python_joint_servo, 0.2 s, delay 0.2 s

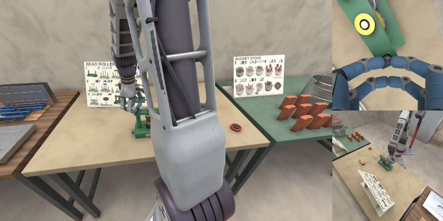R joints 28 16 117 0 47 -133, 707 -218 145, 0 0 -100, -26 97 0, 8, tips 18 -12 130, 18 12 130, -18 7 130, -18 -5 130. Torso joints 344. Head -56 37. Camera 283 118 530, 45 -66 -60, -82 -57 0
arm.servo_j([0.495, 0.276, 2.040, -0.001, 0.821, -2.330])
arm.gripper.move(0.008)
arm.move_thumb(0.018, -0.012, 0.130)
arm.move_index(0.018, 0.012, 0.130)
arm.move_middle(-0.018, 0.007, 0.130)
arm.move_ring(-0.018, -0.005, 0.130)
torso.move(0.344)
head.move(-0.969, 0.646)

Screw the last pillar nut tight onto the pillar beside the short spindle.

arm.servo_j([0.502, 0.282, 2.030, -0.002, 0.826, -2.110])
arm.gripper.move(0.000)
arm.move_thumb(0.018, -0.005, 0.127)
arm.move_index(0.018, 0.003, 0.126)
arm.move_middle(-0.018, 0.000, 0.126)
arm.move_ring(-0.018, 0.001, 0.126)
head.move(-0.966, 0.646)
